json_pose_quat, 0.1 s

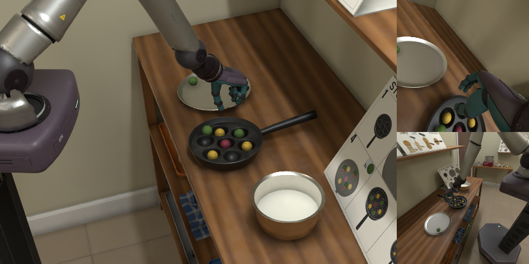R 461 371 93, 0 0 -100, 75 67 0, 34, tips 15 21 125, 24 70 125, 6 71 126, -10 41 59, -22 41 54. Camera 619 -1037 1120, -14 77 -62, 99 12 -7
{"arm": {"position": [0.461, 0.371, 0.093], "rotation": [0.000, -0.409, -0.913, -0.001], "gripper": 0.034, "thumb": [0.015, 0.021, 0.125], "index": [0.024, 0.070, 0.125], "middle": [0.006, 0.071, 0.126], "ring": [-0.010, 0.041, 0.059], "little": [-0.022, 0.041, 0.054]}}

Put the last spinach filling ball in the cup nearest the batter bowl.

{"arm": {"position": [0.419, 0.437, 0.097], "rotation": [0.000, -0.344, -0.939, -0.001], "gripper": 0.039, "thumb": [0.015, 0.019, 0.125], "index": [0.024, 0.073, 0.125], "middle": [0.006, 0.075, 0.126], "ring": [-0.010, 0.041, 0.062], "little": [-0.021, 0.040, 0.057]}}
